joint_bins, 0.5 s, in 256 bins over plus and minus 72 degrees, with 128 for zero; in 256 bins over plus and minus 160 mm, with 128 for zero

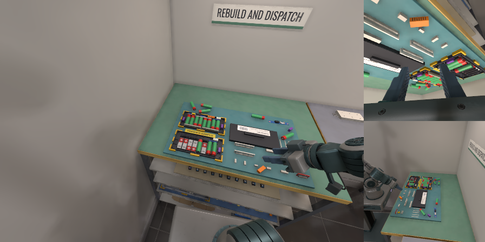R joints -27 -24 -60 141 23 44 87, 339 -92 125, 44 43 -79, -69 72 0, 46. Torso joints 373. Base. Camera 3 164 586, 69 13 -72, 18 -98 0

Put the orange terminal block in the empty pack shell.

128 127 126 128 129 127 126 107 128 128 128 128
